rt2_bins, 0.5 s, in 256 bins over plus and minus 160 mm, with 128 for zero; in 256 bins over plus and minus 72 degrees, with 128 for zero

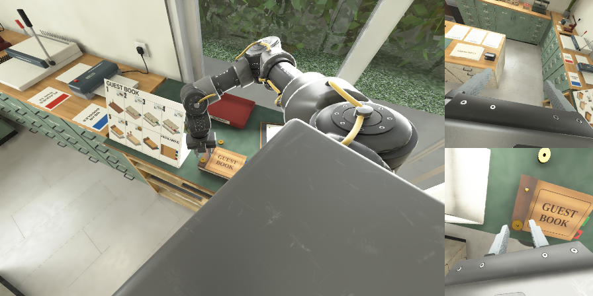R 443 -292 98, 0 0 -100, -66 -75 0, 42. L 399 563 626, 79 26 -56, 31 -95 0, 110. Base. Head -46 56. Camera 100 -51 754, 39 -40 -83, -72 -69 0

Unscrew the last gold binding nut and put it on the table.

0 127 133 127 128 128 125 157 128 128 128 128 128 128 0 128 128 128 128 128
